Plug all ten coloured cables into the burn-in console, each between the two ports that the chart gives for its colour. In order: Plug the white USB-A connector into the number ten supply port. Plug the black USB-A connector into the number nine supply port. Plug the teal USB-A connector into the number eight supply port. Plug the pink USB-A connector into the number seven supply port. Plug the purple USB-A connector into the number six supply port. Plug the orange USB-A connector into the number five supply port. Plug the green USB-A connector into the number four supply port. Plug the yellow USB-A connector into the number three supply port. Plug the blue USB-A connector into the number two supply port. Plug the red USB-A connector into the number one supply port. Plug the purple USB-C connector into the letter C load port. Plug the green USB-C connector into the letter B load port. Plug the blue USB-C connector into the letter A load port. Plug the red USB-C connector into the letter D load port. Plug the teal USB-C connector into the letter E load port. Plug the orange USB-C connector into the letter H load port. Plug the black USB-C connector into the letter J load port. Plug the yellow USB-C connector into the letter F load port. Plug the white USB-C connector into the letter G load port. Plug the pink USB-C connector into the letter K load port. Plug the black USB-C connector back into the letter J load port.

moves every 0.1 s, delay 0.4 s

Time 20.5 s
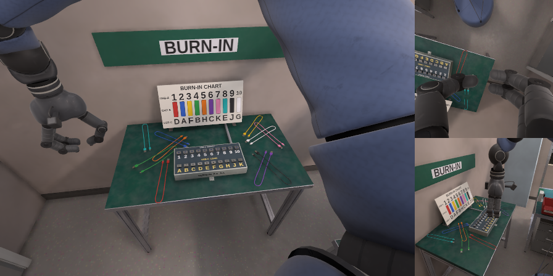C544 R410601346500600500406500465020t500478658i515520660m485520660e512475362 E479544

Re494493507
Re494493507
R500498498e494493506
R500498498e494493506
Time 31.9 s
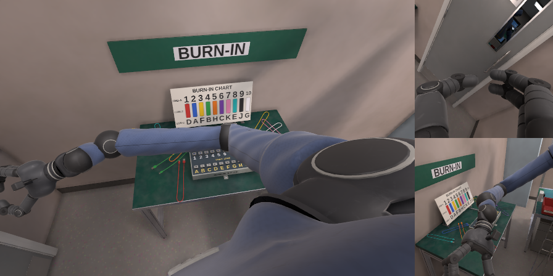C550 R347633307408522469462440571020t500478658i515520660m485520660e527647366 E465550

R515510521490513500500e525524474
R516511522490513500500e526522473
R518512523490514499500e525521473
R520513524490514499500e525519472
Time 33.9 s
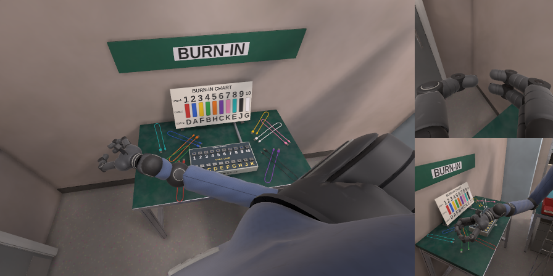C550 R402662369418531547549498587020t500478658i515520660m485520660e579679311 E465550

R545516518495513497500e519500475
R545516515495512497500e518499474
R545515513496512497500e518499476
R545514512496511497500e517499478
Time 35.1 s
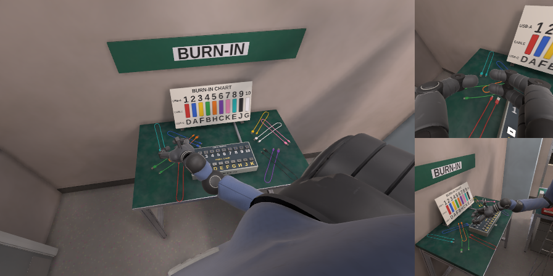C550 R462684391452552571585506553020t500478658i515520660m485520660e604676283 E465550

R536507501497507497500e512495486
R534506500498507497500e511495487
R532505499498507497500e511495488
R530504499498507498500e510495489
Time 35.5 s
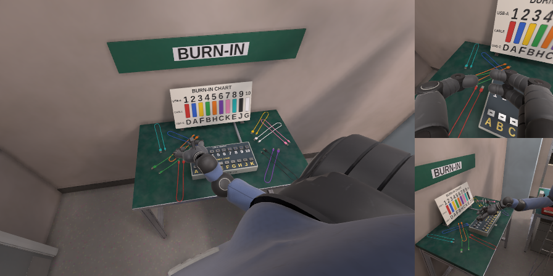C550 R479689393463557573591506542020t500478658i515520660m485520660e611674276 E465550

R528504499498507498500
R526504498498506498500
R525503497498505498500
R523502497499505498500
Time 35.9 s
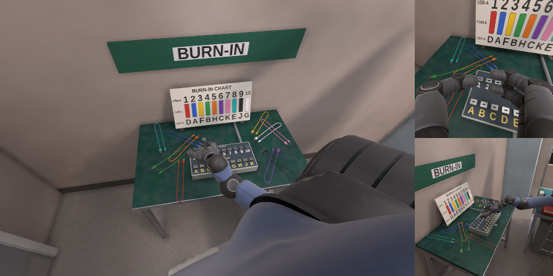C550 R494692393472561574594504533020t500478658i515520660m485520660e616671271 E465550

R522502498499505498500
R520501498499504498500
R517500498499504499500
R515501497499503499500
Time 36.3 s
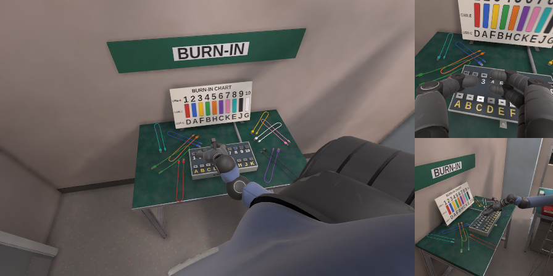C550 R506694393479564574597503525020t500478658i515520660m485520660e619669266 E465550

R513501497499503499500
R511500498499503499500
R509499498
R507499498500501499500
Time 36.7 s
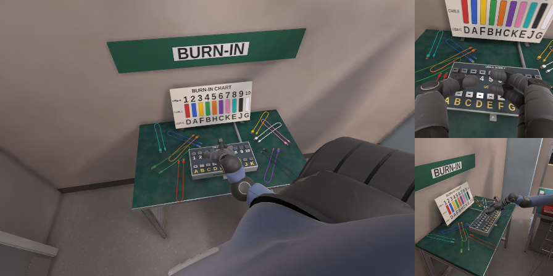C550 R514695392484566574598502519020t500478658i515520660m485520660e622668263 E465550

R505499498500501499500
R503499498
hold
R500499499500501500500
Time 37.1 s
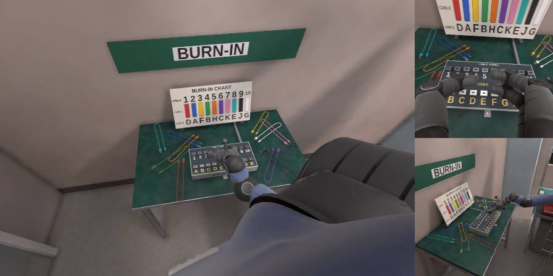C550 R519695392487567573599501516020t500478658i515520660m485520660e623667262 E465550

hold
hold
hold
hold
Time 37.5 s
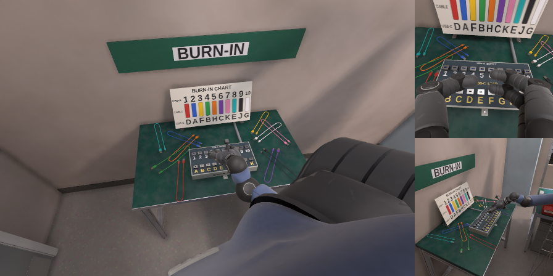C550 R521695392488567573599500516020t500478658i515520660m485520660e623667261 E465550

R498498499
R497498499e503498505
R497499499e503497505
R498499499e503497502
hold
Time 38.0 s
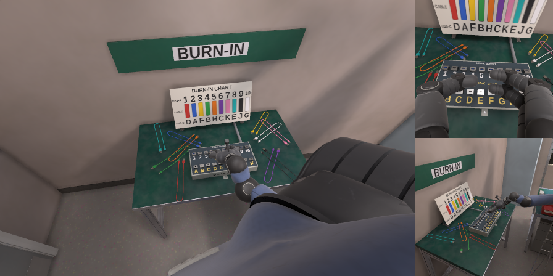C550 R521695392489567573599500515020t500478658i515520660m485520660e622667261 E465550

hold
R504499502
R510499508500500499500
R519500517500501498500
R528501525501503496500e517488515
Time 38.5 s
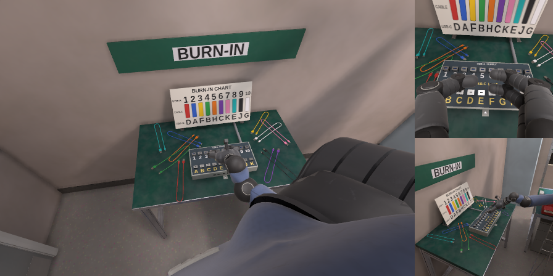C550 R520696392489567573599500515020t500478658i515520660m485520660e622667262 E465550

R537502533503502492500e520486519
R543503538504501489500e521484520
R547504541502501488500e519484522
R547503542500503489500e512488523
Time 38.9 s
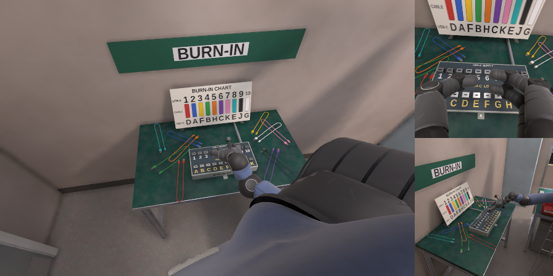C550 R527696398491567574599498514020t500478658i515520660m485520660e628663266 E465550

R546503542494512493500e489506525
R543504541488522497500e466523529
R533504534484525501500e445537525
R524503526484524505500
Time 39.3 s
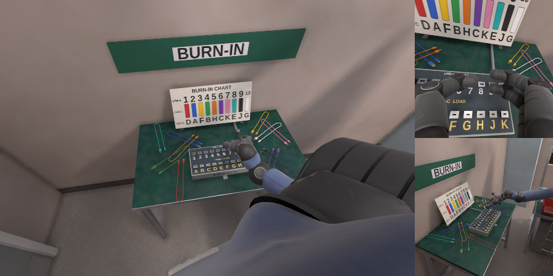C550 R546698415503565576598482511020t500478658i515520660m485520660e635657276 E465550

R521503520485523507500
R519505518485523508500
R518509518484523510500
R518513519484522512500
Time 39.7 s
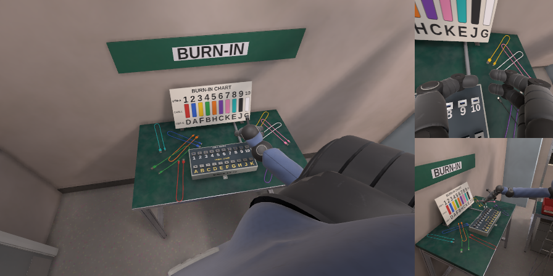C550 R563701431524577559597480486020t500478658i515520660m485520660e615670285 E465550

R517517518484522514500
R518526518484522516500
R518537517484521518500
R512540511487516515500
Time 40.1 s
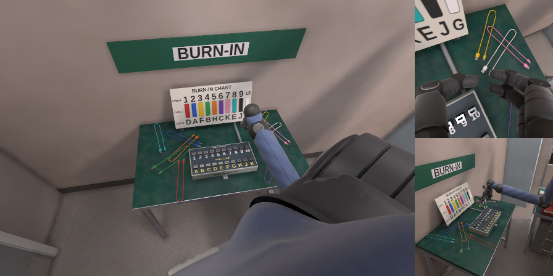C550 R573705439527591532590488459020t500478658i515520660m485520660e586680299 E465550

R505537505492510509500
R502528501497504504500
R500517499
R499507499
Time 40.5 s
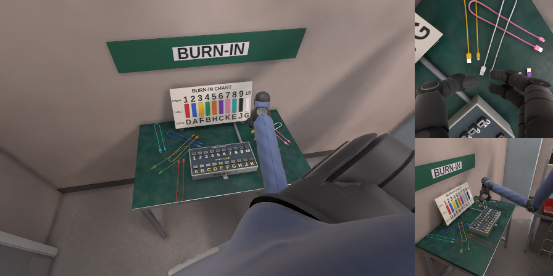C550 R581718446508600503576496435020t500478658i515520660m485520660e564679317 E465550

hold
hold
hold
hold
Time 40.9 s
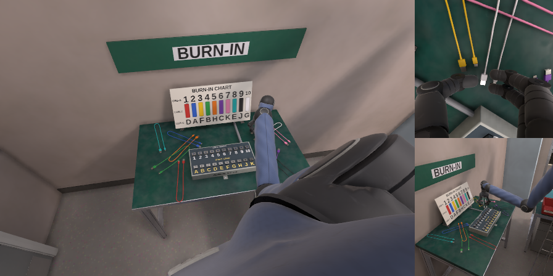C550 R582729446501600498572498431020t500478658i515520660m485520660e560679319 E465550

hold
R500497499
hold
hold
hold
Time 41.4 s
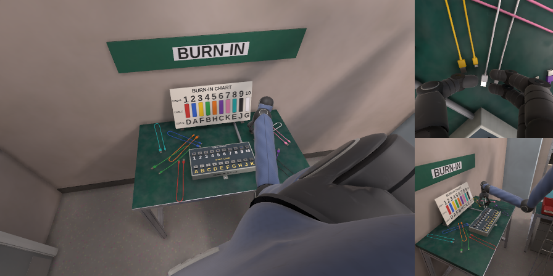C550 R582730447502600498572497431020t500478658i515520660m485520660e560679319 E465550

R501499498t500501500
R501501499t500505499i500497499m500497499
R501503499t500504500i500497500m500497500
R501503499t500505498i500496498m500496498
R502503499t500501501i500498501m500498501
R502503500t500502499i500498499m500498499
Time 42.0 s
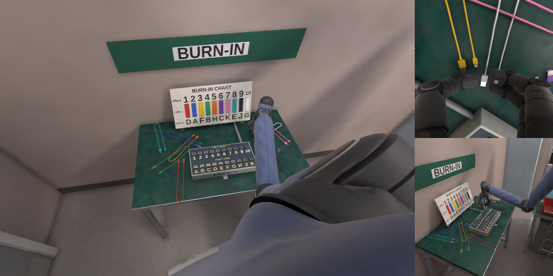C550 R583730446502600498572497431019t500478658i515520660m485520660e560679319 E465550

R501503500t500498501i500501501m500501501
R501503499t500499501i500500501m500500501
R500504498t500499501
R500504498
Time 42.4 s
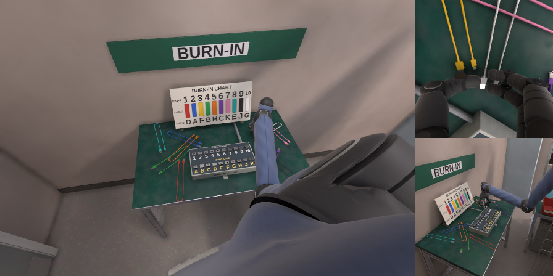C550 R583732447502600498572497431011t500483658i515517659m485517659e560679319 E465550

R500503499
R499497499m500501501
R499497499500500500500
R500498499m500502501
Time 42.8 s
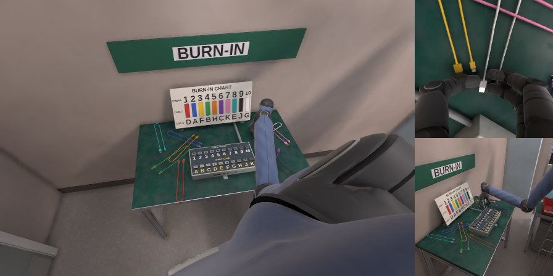C550 R583734447502600498572497431012t500482659i515517660m485516660e560679319 E465550

Rm500501500
hold
hold
hold
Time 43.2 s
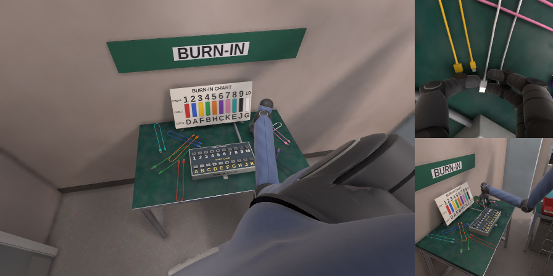C550 R583734447502600498572497431012t500482659i515516660m485516660e560679320 E465550

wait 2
R499498499
R498498500
R497498502
R497498502
R498498501
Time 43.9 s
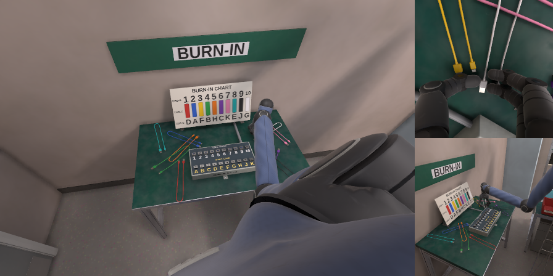C550 R583734447502600498572497431012t500482659i515516660m485517660e560679320 E465550

R498500500
R499501499
R499502499
R500502499
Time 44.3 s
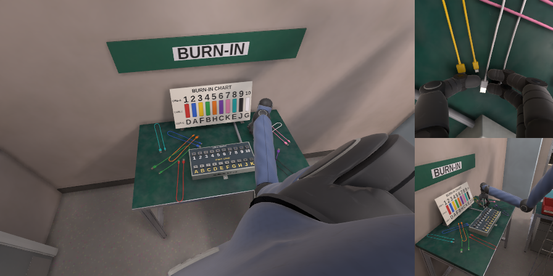C550 R582734448502600498572497431012t500482659i515516660m485517660e560678321 E465550

R500498499
hold
hold
hold
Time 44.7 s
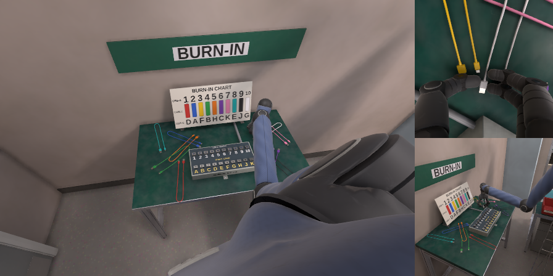C550 R582735449502600498572498431011t500483658i515516660m485517660e559678321 E465550

hold
hold
hold
R500499498t500499501
hold
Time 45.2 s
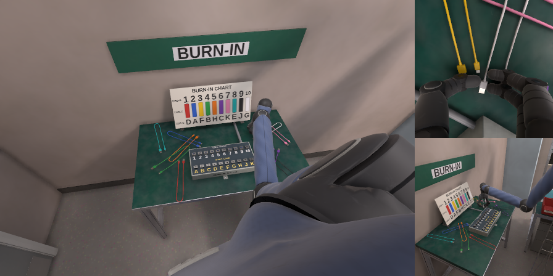C550 R582735448502600498572497431012t500482658i515516660m485517660e559678321 E465550

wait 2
Rt500505500i500494499m500495500
R500499500
Rt500505500i500495500m500495500
Rt500499500i500495500m500500499
Ri500495500m500500499
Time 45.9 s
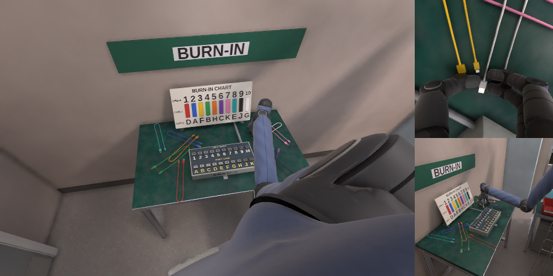C550 R582735448502600498572498431012t500482659i515516660m485517660e559678321 E465550

Ri500494499
Ri500494499
Ri500494499
Rt500502499i500499499m500499500
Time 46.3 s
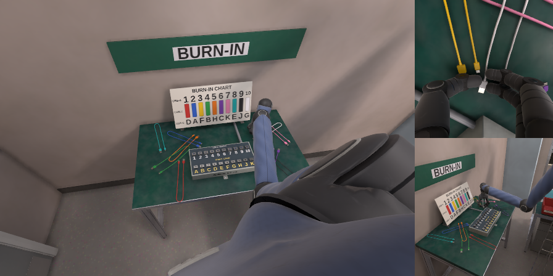C550 R582735449502600498572497431006t500484659i515511661m485515660e559678321 E465550

Rt500504498i500498498m500497499
hold
hold
hold
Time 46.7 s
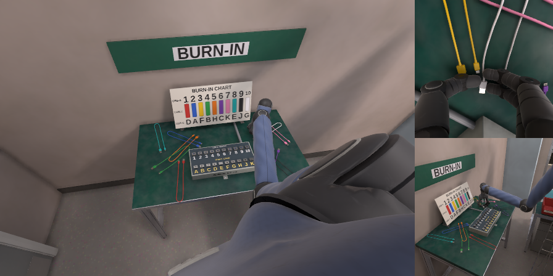C550 R582735449502600498572497431005t500483659i515506661m485515660e559678321 E465550

hold
R500496498
R500493498
R500490499
R500488499t500504499m500497499
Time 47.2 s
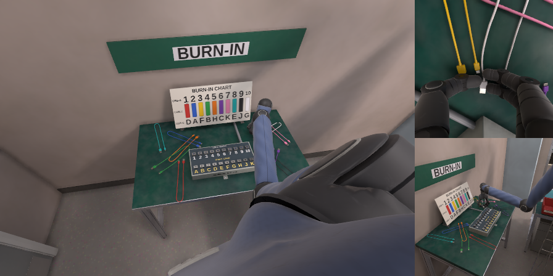C550 R582735449502600498572497431004t500484658i515506660m485515660e559678321 E465550

R500484499t500505498i500497498m500496498
R500483499
R500488499t500505497i500496498m500495498
Rt500506497m500494498
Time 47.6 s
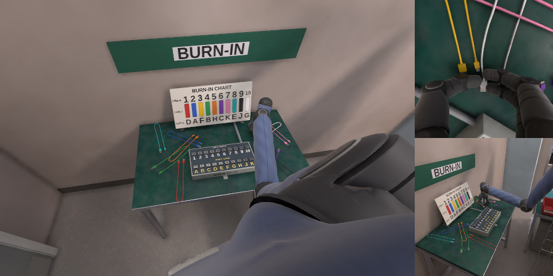C550 R582732448502600498572497431004t500485658i515506660m485515660e560678321 E465550

Ri500495498
Rt500507496m500493497
R499497499t500508495i500495497
R499492499i500494497m500492496
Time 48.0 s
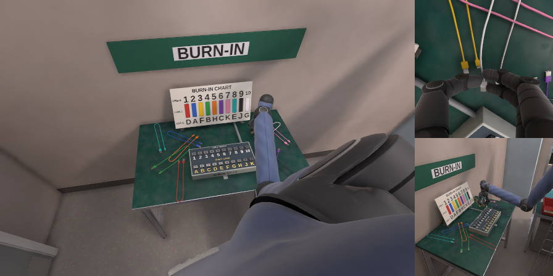C550 R582728448502600498572497431003t500485659i515506660m485515660e561678321 E465550

R498485499501500499500t500509495
R495474499506496496500m500491496
R490464498513490492500t500510494i500494496
R481457499522484487500t500511494i500493496m500490495
R472455500529478483500
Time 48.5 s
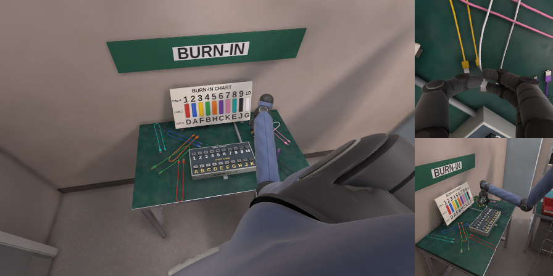C550 R582726449502600498572497431002t500485659i515505660m485515661e562678321 E465550

R463460500533474483500
R458468500535473484500e534507439
R460476490534474487500e516509430
R468479477531476490500e502510420
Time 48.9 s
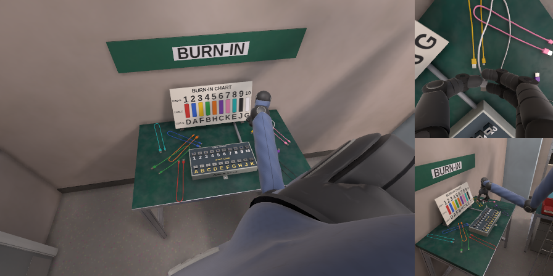C550 R576711449515596523583500444002t500486659i515504660m485515661e572682305 E465550

R478484466528480492500e506504415
R492490459525484495500e513497416
R502496455522486497500e499496414
R506506454519488497500e495493420
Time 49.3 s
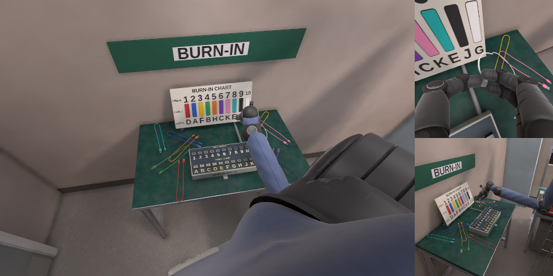C550 R560698449516570569598498479002t500486660i515504660m485515661e583685278 E465550

R507520454515490498500e505486431
R507529463511493499500e510486451
R505532477e506491473
R502527490503499500500t500512493i500493496m500489495
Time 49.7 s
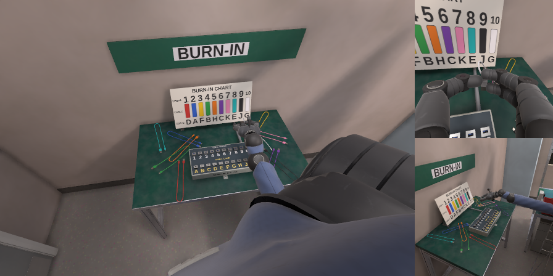C550 R556694433502543590600493501001t500486660i515504660m485515661e584683244 E465550

R500518496
R499509498
R499503498
hold
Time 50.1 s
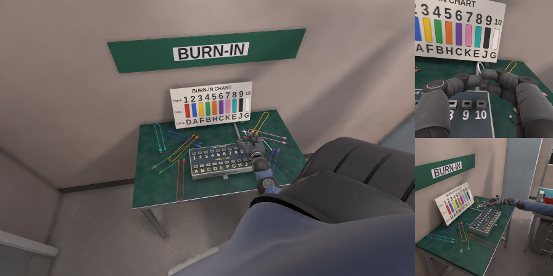C550 R558706421495532595599491508001t500486660i515504660m485515661e585679230 E465550

hold
hold
hold
hold
